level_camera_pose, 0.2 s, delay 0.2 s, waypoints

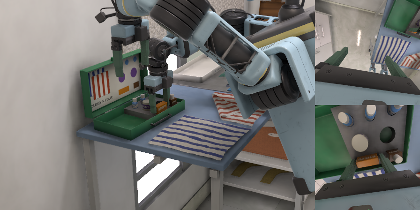R -16 624 1563, 1 100 1, 59 -1 80, 68. L -83 380 1252, 0 100 0, 54 0 84, 110. Base. Camera 668, -1 37 93, 100 4 0
R496656641501600501559499580068 L479595563500600500554500584110 B500500500

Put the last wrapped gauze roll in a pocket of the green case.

R496651641501600501559499580068
